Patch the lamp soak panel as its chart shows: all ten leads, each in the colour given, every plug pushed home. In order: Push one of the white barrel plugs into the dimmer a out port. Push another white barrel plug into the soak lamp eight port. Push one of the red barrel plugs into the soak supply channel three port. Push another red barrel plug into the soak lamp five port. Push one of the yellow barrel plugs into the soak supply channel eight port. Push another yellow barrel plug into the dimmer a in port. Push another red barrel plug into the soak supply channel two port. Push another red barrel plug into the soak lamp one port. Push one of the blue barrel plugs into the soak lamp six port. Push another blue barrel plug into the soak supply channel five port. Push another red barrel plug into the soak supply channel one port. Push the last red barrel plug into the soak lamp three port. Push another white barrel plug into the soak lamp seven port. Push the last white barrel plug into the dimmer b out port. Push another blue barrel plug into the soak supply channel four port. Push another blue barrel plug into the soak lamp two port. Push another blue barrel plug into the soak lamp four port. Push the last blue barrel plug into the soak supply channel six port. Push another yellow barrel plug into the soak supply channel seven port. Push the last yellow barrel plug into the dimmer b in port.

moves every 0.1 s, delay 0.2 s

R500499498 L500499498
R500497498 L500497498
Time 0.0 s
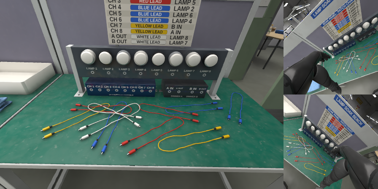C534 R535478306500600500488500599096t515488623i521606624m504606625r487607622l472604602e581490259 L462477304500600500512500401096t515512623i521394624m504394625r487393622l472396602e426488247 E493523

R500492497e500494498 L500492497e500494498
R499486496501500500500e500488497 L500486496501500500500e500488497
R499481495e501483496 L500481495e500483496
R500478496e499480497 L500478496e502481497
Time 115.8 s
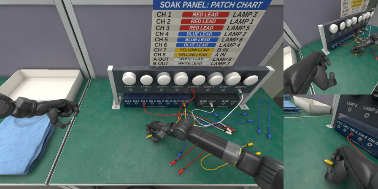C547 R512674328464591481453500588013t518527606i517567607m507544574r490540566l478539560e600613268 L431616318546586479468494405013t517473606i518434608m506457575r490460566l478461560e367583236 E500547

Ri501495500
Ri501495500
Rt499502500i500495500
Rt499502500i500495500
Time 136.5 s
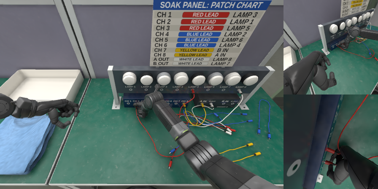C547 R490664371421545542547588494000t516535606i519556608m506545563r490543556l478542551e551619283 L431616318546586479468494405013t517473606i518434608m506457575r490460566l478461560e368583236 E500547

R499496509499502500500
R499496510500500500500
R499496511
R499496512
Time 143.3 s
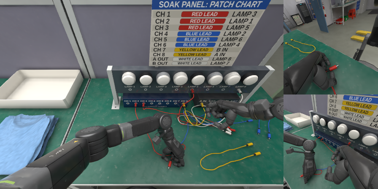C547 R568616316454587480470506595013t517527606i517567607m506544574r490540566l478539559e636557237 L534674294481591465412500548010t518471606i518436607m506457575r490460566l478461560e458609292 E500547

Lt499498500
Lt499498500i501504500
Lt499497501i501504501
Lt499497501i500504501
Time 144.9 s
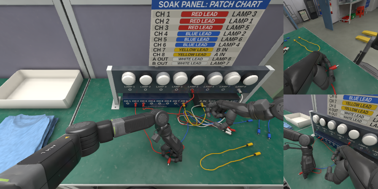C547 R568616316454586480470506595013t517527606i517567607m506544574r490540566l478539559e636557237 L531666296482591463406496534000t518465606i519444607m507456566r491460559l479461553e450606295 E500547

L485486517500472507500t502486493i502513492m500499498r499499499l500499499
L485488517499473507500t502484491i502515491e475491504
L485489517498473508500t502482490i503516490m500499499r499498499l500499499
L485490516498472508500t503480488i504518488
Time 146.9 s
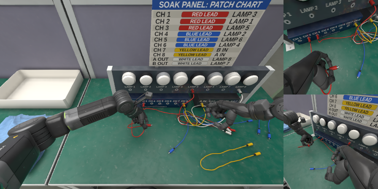C547 R568616316454586480470506595013t517527606i517567607m506544574r490540566l478539559e637557237 L505649330545576453502447415001t517465607i521444608m507454563r490457555l477458551e414599294 E500547

L486495515493473498500
L486495515493473497500e494501496
R499499499 L486494515494472496500e494501496
L486494515494472496500
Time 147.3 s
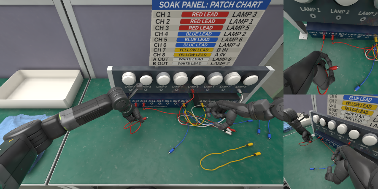C547 R568616316454586480470506595013t517527606i517567607m506544574r490540566l478539559e637557237 L500647337562571467532438428001t517465607i521444608m507454563r490457555l477458551e411601292 E500547

L486494514494472495500
L486494514495473495500
L486494514496473494500
L486493516497473494500
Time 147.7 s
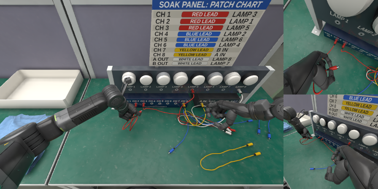C547 R568616316454586480470506595013t517527606i517567607m506544574r490540566l478539559e637556237 L495645344576564488552430451001t517465607i521444608m507454563r490457555l477458551e409602290 E500547

L487493516497473493500
L487492518497473493500e500503497
L487493520498473493500e502502499
L487492525499474493500
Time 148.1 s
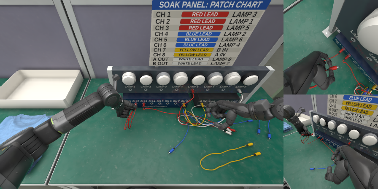C547 R568616316454586480470506595013t517527606i517567607m506544574r490540566l478539559e637556237 L491642351580558512559424473001t517465607i521444608m507454563r490457555l477458551e408604287 E500547

L490492525499479494500
L494493524500486496500
L496495518500492498500
L498497508
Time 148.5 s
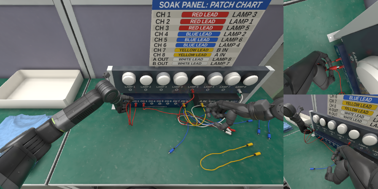C547 R568616316454587480470506595013t517527606i517567607m506544574r490540566l478539559e637556237 L486639363576551541557418498001t517465607i521444608m507454563r490457555l477458551e410605287 E500547

hold
hold
hold
hold
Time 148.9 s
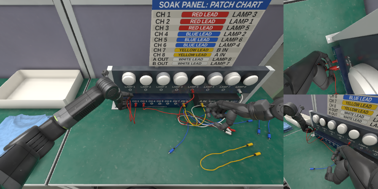C547 R568616316454586480470506595013t517527606i517567607m506544574r490540566l478539559e637557237 L485638366574550544556417500001t517465607i521444608m507454563r490457555l477458551e412605288 E500547

L498500507492502500500
L497500514486503500500
L498498516488503500500t502488494i500511494m500501500
L499499512t502486492i500513492r500500501
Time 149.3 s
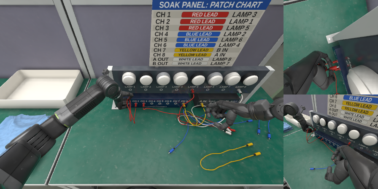C547 R568616316454587480470506595013t517527606i517567607m506544574r490540566l478539559e637557237 L485639368575553540556417505001t517465607i521444608m507454563r490457555l477458551e413604290 E500547

L498499508t502489494i497510494
L498499504
hold
L499499500
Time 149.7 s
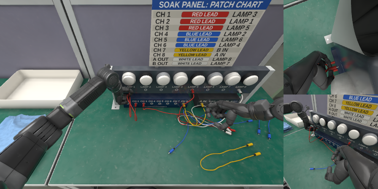C547 R568616316454586480470506595013t517527606i517567607m506544574r490540566l478539559e636556236 L485639372576556534556418510000t516465607i520444608m507455563r490457556l477458551e417600295 E500547

L499499500
hold
hold
hold
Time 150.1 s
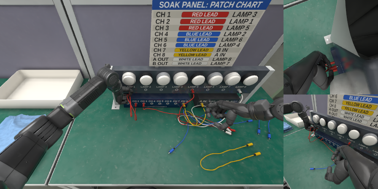C547 R568616316454587480470506595013t517527606i517567607m506544574r490540566l478539559e637556237 L485639373576556534556418510000t517465607i519444608m507455563r490457556l477458551e418600295 E500547

hold
L500496501
L500495503
L500495503
L500497502
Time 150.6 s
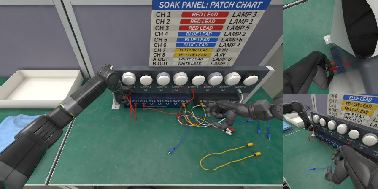C547 R568616316454586480470506595013t517527606i517567607m506544574r490540566l478539559e637557237 L485638373576556534556418510000t517465607i519444608m507455563r490457556l477458551e418600295 E500547

L499498502502498500500
L498499502503496500500
L498500503504494501500
L498500503504494501500t502487493i503512492
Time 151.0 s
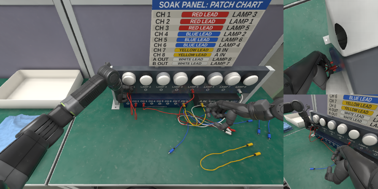C547 R568616316454586480470506595013t517527606i517567607m506544574r490540566l478539559e637557237 L485637374575555536556418510000t517465606i519444608m507455563r490457556l477458551e419600296 E500547

L498499503503495500500t503485492i503514491
L498499502502498500500t503483491i503516490
Lt504481489i504517488
Lt504479487i504519486
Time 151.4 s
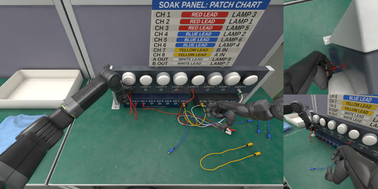C547 R568616316454586480470506595013t517527606i517567607m506544574r490540566l478539559e636557237 L485638376572554544556418510000t516465606i518444608m507455563r490457556l477458551e418601295 E500547

Lt504478486i504520485
hold
L497499502500499500500
L496499503502497500500
L496499504505495501500e496500498
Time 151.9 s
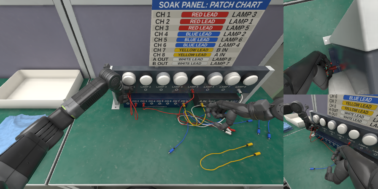C547 R568616316454587480470506595013t517527606i517567607m506544574r490540566l478539559e637557237 L485638376572554544556418509000t516464607i519444609m507455563r490457556l477458551e418601295 E500547

L496498505507494501500
L497498507506494501500
L497497508504496500500
L497496509
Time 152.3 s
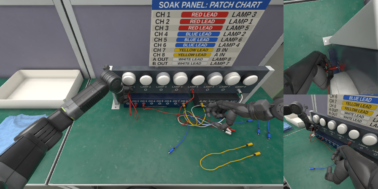C547 R568616316454587480470505595013t517527606i517567607m506544574r490540566l478539559e636557237 L484638376569552550557418508000t515464607i519444609m507455563r490457556l477458551e417602294 E500547

L497496510
L497496511
hold
hold
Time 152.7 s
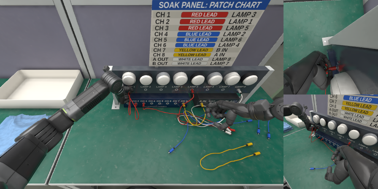C547 R568616316454587481470505595013t517527606i517567607m506544574r490540566l478539559e636557238 L484638378567551554556418508000t513464606i519444609m507455563r490457556l477458551e418602295 E500547

L497496507
hold
hold
L498498503t507479487l501501500
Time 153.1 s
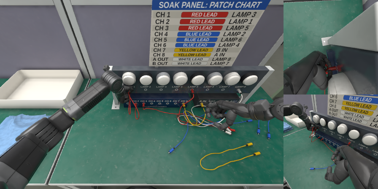C547 R568616316454587481470505595013t517527606i517567607m506544574r490540566l478539559e636557237 L484638379567551554556418508000t513464606i519444609m507455563r490457556l477458551e418602295 E500547

L499499499t506486492i503514490m500500503r500501502l501501501
Lt504498498i500501496m500501506r500501503l501502503
L498498498t503507501i499491499m500501510r500502508l501503506
L493495491t503509502i499489500r500502507l501502507
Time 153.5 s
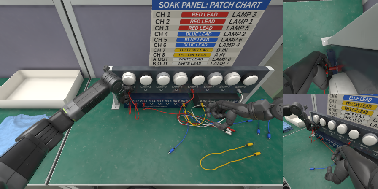C547 R568616316454587480470506595013t517527606i517567607m506544574r490540566l478539559e637557237 L484638378567551554556418507000t515464606i519444608m507455564r490457557l478459552e418602294 E500547

L487491481500500501500t502510502i499490501m500500505e486506490
L480485471500503504500t500504499i499497500r500500502e480507485
L475481465499507507500t500500499r500500502
L472481466500514509500i500501500r500500501
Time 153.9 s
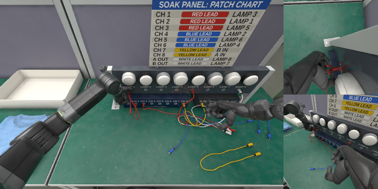C547 R568616316454586480470506595013t517527606i517567607m506544574r490540566l478539559e637556237 L481636373566551554557418507015t518474608i517432608m507456573r490460565l479461559e415603291 E500547

L473486470500521511500
L476490475501525511500
R500500501500501500500 L478491478502526511500
R506505505500505500500 L479492480503526510500
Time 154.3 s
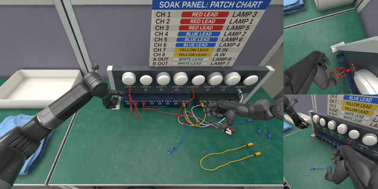C547 R568616316454587480470506595013t517527606i517567607m506544574r490540566l478539559e637556237 L471629360569561539568427493013t518473607i517433608m507456574r490460566l479461559e403602286 E500547

R513511511501511499500 L479492480504526510500
R521517518501518498500 L479492479505526510500
R525522523501522498500 L479492479506525509500
R529525526501525498500 L478492480507525508500
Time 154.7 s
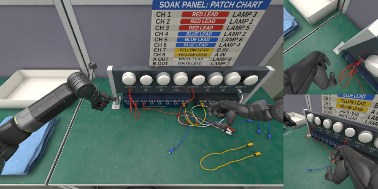C547 R572619319453587486480505598013t517527606i517567607m506544574r490540566l478539559e637556237 L462627350570570517570438464013t518473607i517433608m507456574r490460566l479461559e392596281 E500547

R530526527502526498500 L479492480508525508500e473480478
R531526528501527498500 L479492480508525507500
R531527528501527497500 L480492480508525506500
R532527529501528497500 L479493480509526505500
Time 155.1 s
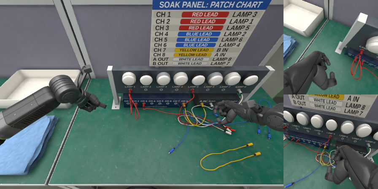C547 R584630331453588503515504599013t517527606i517567607m506544574r490540566l478539559e637562237 L454624341564577501559452435013t518473607i517433608m507456574r490460566l479461559e381589273 E500547

R531527529501527497500 L479492480510526504500
R531526529500527497500 L479492480510525503500
R531527529500528496500 L480492480511526503500
R531528528500528496500 L480493480511525502500
